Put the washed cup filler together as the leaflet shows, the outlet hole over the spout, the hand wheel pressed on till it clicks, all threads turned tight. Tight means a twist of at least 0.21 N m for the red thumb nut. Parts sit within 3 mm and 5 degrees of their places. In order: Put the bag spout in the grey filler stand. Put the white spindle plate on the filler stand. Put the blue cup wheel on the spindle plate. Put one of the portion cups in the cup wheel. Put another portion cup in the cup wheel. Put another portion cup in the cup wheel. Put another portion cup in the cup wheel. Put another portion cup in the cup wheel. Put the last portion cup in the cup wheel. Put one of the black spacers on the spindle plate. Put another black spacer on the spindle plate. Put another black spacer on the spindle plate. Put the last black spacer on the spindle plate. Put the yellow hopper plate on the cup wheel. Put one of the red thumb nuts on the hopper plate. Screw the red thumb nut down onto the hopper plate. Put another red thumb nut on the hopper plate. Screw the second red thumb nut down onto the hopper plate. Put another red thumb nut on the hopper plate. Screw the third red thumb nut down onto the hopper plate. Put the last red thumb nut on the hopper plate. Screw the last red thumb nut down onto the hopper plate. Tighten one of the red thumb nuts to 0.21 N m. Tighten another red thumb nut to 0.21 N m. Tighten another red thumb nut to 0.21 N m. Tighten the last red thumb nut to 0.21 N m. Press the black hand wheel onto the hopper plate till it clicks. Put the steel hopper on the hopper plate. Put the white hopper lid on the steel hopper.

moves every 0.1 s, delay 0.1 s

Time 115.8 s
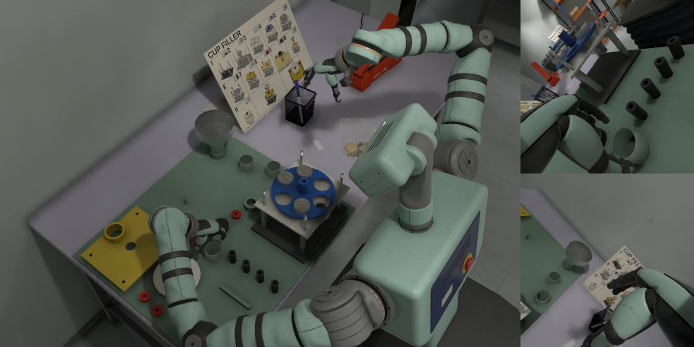C551 R537724500500600499422500563081t513490603i518589604m503590605e628691504 L463793426500600500419500441040t513497604i513426605m505463562e466765348

hold
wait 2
L501498501
hold
hold
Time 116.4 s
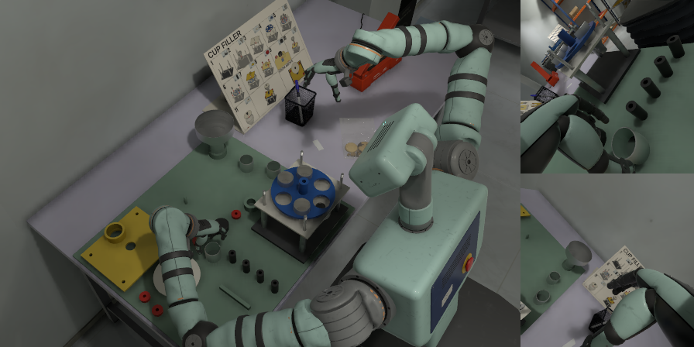C551 R537724500500600499422500563081t513490603i518589604m503590605e628691504 L464793427500600500419500441040t513497604i513426605m505463562e466765349

hold
L501502499
L501506499
L501508499
L501509499
